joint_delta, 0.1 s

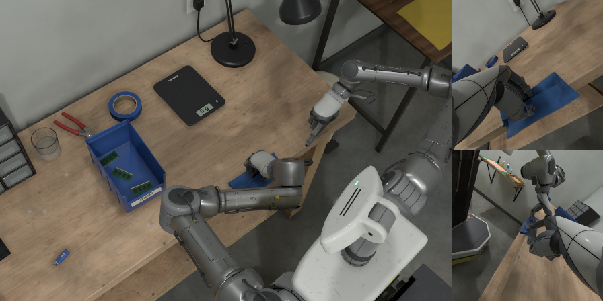R joints 26 96 -41 112 141 -58 -85, 435 -413 71, 1 18 -98, 3 98 18, 0, tips 27 86 102, 31 118 132, 5 43 71, -10 41 64. L joints 76 7 -93 112 33 -98 118, 464 -182 26, 4 0 -100, -100 8 -4, 18, tips 16 -35 132, 25 -68 134, 6 -71 134, -11 -68 131. Torso joints 753. Base. Camera -20 543 1586, 34 -38 -86, -68 -73 5

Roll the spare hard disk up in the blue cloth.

Rt500500500i499500499m500500499r500500500 L499499500501500498501482t501486496i499508498m500504500r500501500 B500500500
